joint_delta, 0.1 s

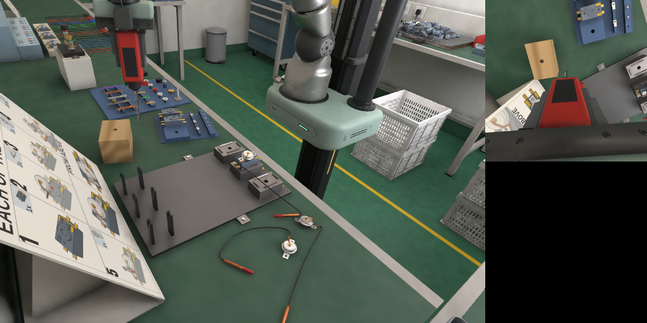R joints 5 24 -1 91 0 65 -72, 570 -54 259, 0 0 -100, -91 41 0, 42. Torso joints 465. Base. Camera 772 632 503, -50 -63 -60, -82 57 8

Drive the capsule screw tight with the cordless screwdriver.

R464447502585497471574478
